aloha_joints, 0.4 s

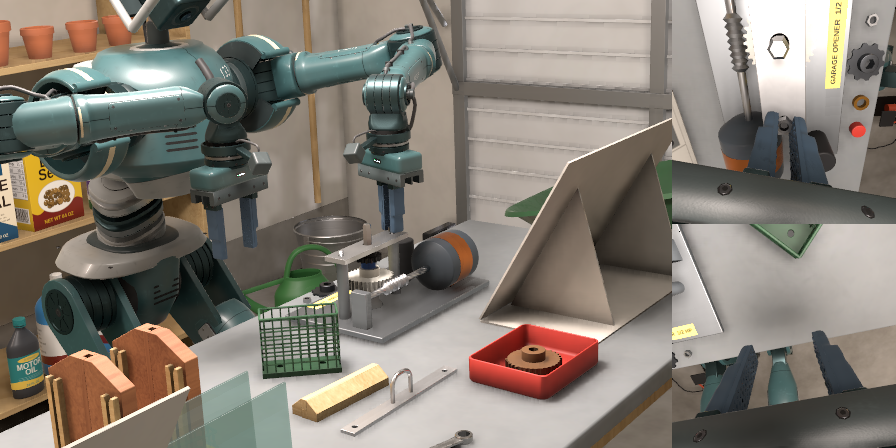R joints 109 57 -100 117 -79 90 -120, 398 -229 162, 1 1 -100, -1 -100 -1, 52. L joints 101 22 -99 91 100 -85 -39, 469 58 130, -1 1 -100, -96 29 1, 12. Torso joints 313. Base. Camera 1487 -1333 625, -61 75 -27, 78 62 -6
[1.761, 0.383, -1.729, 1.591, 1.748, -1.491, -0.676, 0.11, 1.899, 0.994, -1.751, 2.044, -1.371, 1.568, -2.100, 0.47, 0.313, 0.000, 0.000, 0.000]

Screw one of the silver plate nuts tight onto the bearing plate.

[1.726, 0.385, -1.685, 1.590, 1.714, -1.524, -1.595, 0.00, 1.900, 0.993, -1.751, 2.043, -1.370, 1.569, -2.100, 0.47, 0.313, 0.000, 0.000, 0.000]
